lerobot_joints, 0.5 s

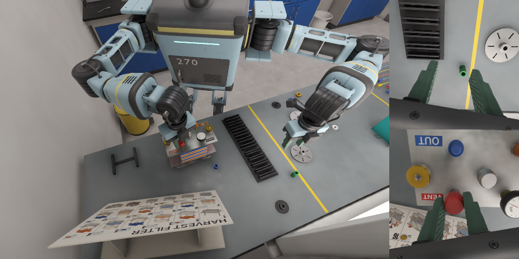R joints 109 14 -85 92 88 -94 -146, 469 -8 173, 0 0 -100, -70 71 0, 26. L joints 113 77 -91 118 90 -90 -119, 406 390 162, 0 0 -100, -34 94 0, 44. Torso joints 450. Base. Camera 783 121 726, -56 -13 -82, -18 98 -4
{"right_j1.pos": 109.3, "right_j2.pos": 13.8, "right_j3.pos": -85.1, "right_j4.pos": 92.4, "right_j5.pos": 88.4, "right_j6.pos": -94.5, "right_j7.pos": -145.9, "right_grip.pos": 23, "left_j1.pos": 112.9, "left_j2.pos": 76.9, "left_j3.pos": -91.1, "left_j4.pos": 118.1, "left_j5.pos": 90.2, "left_j6.pos": -90.1, "left_j7.pos": -118.8, "left_grip.pos": 40, "t1.pos": 450.2, "forward.pos": 0.0, "left.pos": 0.0, "turn_left.pos": 0.0}

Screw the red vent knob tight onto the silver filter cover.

{"right_j1.pos": 108.2, "right_j2.pos": 13.6, "right_j3.pos": -85.8, "right_j4.pos": 92.1, "right_j5.pos": 87.3, "right_j6.pos": -93.5, "right_j7.pos": -146.1, "right_grip.pos": 1, "left_j1.pos": 112.9, "left_j2.pos": 76.8, "left_j3.pos": -91.1, "left_j4.pos": 118.0, "left_j5.pos": 90.2, "left_j6.pos": -90.1, "left_j7.pos": -118.8, "left_grip.pos": 40, "t1.pos": 450.2, "forward.pos": 0.1, "left.pos": 0.0, "turn_left.pos": 0.0}
